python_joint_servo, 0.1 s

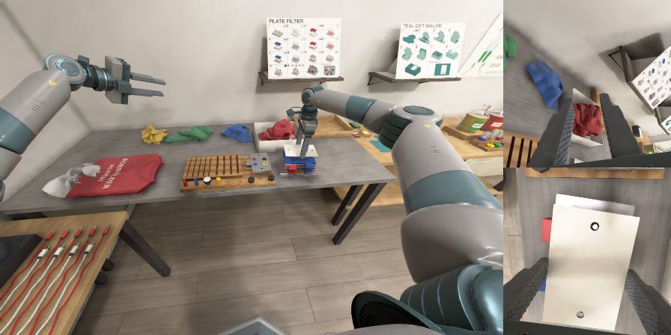R joints 92 48 -95 64 -87 87 -55, 719 -477 127, 0 0 -100, 94 -34 0, 99. L joints 87 27 -61 61 -78 49 -136, 906 91 416, 57 -74 -35, -3 -45 89, 34. Torso joints 677. Base. Head -18 41. Camera 137 -27 611, 72 -24 -66, -31 -95 0
right.servo_j([1.609, 0.840, -1.655, 1.118, -1.525, 1.527, -0.953])
right.gripper.move(0.099)
left.servo_j([1.519, 0.477, -1.056, 1.067, -1.368, 0.848, -2.367])
left.gripper.move(0.034)
torso.move(0.677)
base.move(0.000, 0.000, 0.000)
head.move(-0.319, 0.712)

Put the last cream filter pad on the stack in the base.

right.servo_j([1.591, 0.842, -1.656, 1.117, -1.530, 1.506, -0.955])
right.gripper.move(0.089)
